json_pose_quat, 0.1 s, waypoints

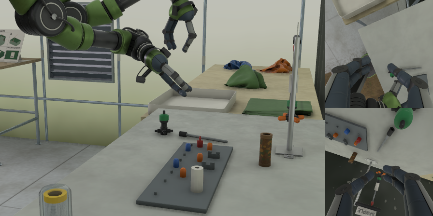R 602 9 147, 69 -32 -65, 11 93 -35, 19, tips 0 -19 145, 12 17 147, -12 18 147. L 603 211 254, -7 7 -99, 71 -70 -10, 38, tips 0 28 145, 12 -27 147, -12 -27 147. Base. Camera 454 -1258 380, 6 97 -22, 100 -6 1
{"right": {"position": [0.602, 0.009, 0.147], "rotation": [0.378, -0.018, 0.907, -0.183], "gripper": 0.019, "thumb": [0.000, -0.019, 0.145], "index": [0.012, 0.017, 0.147], "middle": [-0.012, 0.018, 0.147]}, "left": {"position": [0.603, 0.211, 0.254], "rotation": [0.047, -0.922, -0.383, 0.020], "gripper": 0.038, "thumb": [0.000, 0.028, 0.145], "index": [0.012, -0.027, 0.147], "middle": [-0.012, -0.027, 0.147]}, "base": [0.000, 0.000, 0.000]}

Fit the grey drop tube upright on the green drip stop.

{"right": {"position": [0.608, 0.005, 0.144], "rotation": [0.425, 0.104, 0.891, -0.122], "middle": [-0.012, 0.017, 0.147]}, "left": {"position": [0.603, 0.210, 0.253], "rotation": [0.050, -0.923, -0.382, 0.021], "thumb": [0.000, 0.028, 0.146]}}
